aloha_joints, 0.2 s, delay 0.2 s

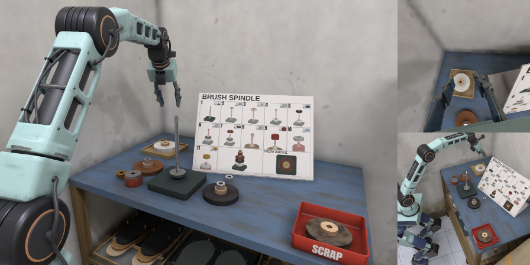R joints -35 33 3 63 1 51 -6, 607 448 227, 41 36 -84, 67 -74 1, 54. Torso joints 238. Base. Camera 22 -424 443, 61 72 -31, 76 -65 0
[-0.613, 0.584, 0.053, 1.091, 0.014, 0.891, -0.100, 0.39, 0.238, 0.000, 0.000, 0.000]

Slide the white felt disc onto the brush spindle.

[-0.664, 0.686, 0.037, 1.185, -0.010, 0.695, -0.035, 0.39, 0.238, 0.000, 0.000, 0.000]
